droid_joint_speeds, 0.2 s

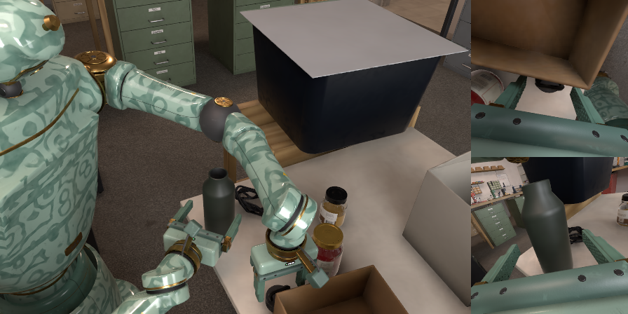R joints 51 21 -60 106 -93 34 -62, 455 123 86, 4 100 -7, 100 -4 -1, 105. L joints 100 3 -84 56 116 -110 -144, 636 14 50, 1 0 -100, -79 -61 -1, 74. Torso joints 164. Camera 699 -441 723, -25 74 -62, 95 32 0

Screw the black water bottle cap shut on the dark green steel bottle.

[0.16, -0.50, -0.22, -0.42, -0.30, -0.14, 0.24, 0.41, -0.23, -0.08, -0.01, -0.18, -0.28, 0.21, -0.19, 0.69, 0.000]
